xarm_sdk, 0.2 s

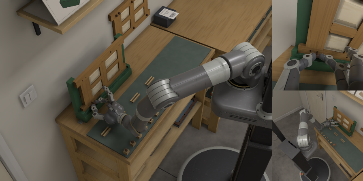R 746 98 75, 93 -35 -13, -32 -93 19, 7, tips 0 -16 175, 30 94 176, 0 14 178, -30 105 172. Base. Camera 113 1133 1505, 24 -62 -75, -95 -31 -5
arm.set_servo_cartesian([746.3, 97.9, 75.5, 123.7, -76.6, 36.3])
arm.set_gripper_position(41)
arm.move_thumb(0.0, -16.3, 175.3)
arm.move_index(30.3, 94.3, 175.9)
arm.move_middle(0.0, 14.3, 177.6)
arm.move_ring(-30.3, 105.5, 171.9)
base.move(0.0, 0.0, 0.0)

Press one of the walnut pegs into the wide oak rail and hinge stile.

arm.set_servo_cartesian([749.5, 97.0, 75.6, 123.7, -76.6, 36.4])
arm.set_gripper_position(0)
arm.move_thumb(0.0, -6.8, 171.8)
arm.move_index(30.3, 94.4, 175.8)
arm.move_middle(0.0, -2.2, 170.7)
arm.move_ring(-30.3, 108.4, 169.9)
